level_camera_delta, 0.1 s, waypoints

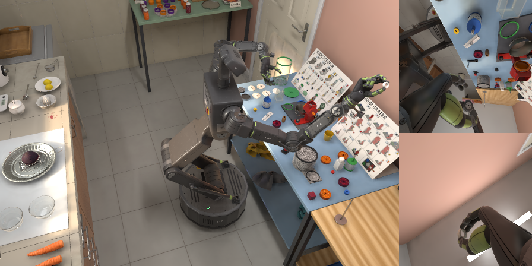R 773 874 1118, 35 -68 -64, 34 -55 76, 18, tips 15 29 124, 24 62 125, 6 62 125, -10 43 56, -22 42 51. L 481 1272 1694, 56 2 -82, 43 -86 27, 70, tips 15 -4 124, 24 -89 125, 7 -89 125, -10 -40 66, -22 -39 60. Base. Camera 1569, 0 72 69, 100 0 0

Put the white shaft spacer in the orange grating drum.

R506505554481502498486t503517495i498490497m500492497r500500500l500500500 L500500500499500500501t500500500i500500500m500500500r500500500l500500500 B500500500
